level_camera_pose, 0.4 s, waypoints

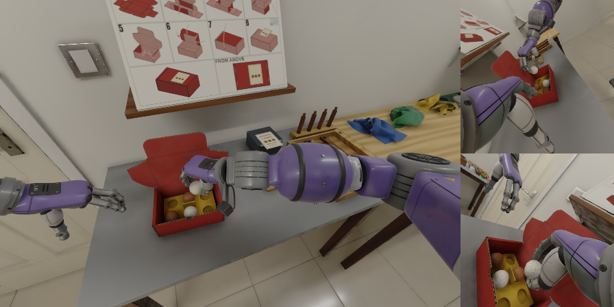R -100 405 315, -25 94 23, -82 -34 46, 33, tips 16 18 125, 24 66 125, 7 66 126, -10 43 56. L -313 384 200, 7 100 4, -82 8 -57, 96, tips 15 12 123, 24 -106 124, 6 -106 125, -10 -40 67. Base. Head -15 42. Camera 530, 0 67 74, 100 0 0
R475601329475594523418466546033t500500500i500500500m500500500r500500500 L422596300507600504418508443096t500500500i500500500m500500500r500500500 B500500500 E500500

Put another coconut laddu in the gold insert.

R455609329476594525417466545019t500514498i499496499m499493498 L422596300506600504418507443096t500500499
